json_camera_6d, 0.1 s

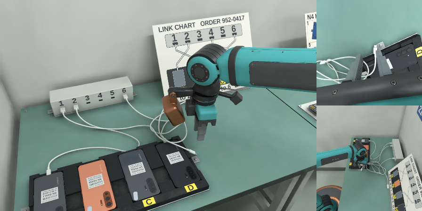R 121 77 755, 0 78 62, 10 62 -78, 30. Camera 1433, 0 -79 -62
{"arm": {"position": [0.121, 0.077, 0.755], "rotation": [0.995, -0.066, 0.080, 0.104, 0.620, -0.778], "gripper": 0.030}}

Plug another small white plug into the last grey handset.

{"arm": {"position": [0.124, 0.097, 0.750], "rotation": [0.999, 0.032, -0.031, -0.044, 0.621, -0.782], "gripper": 0.030}}
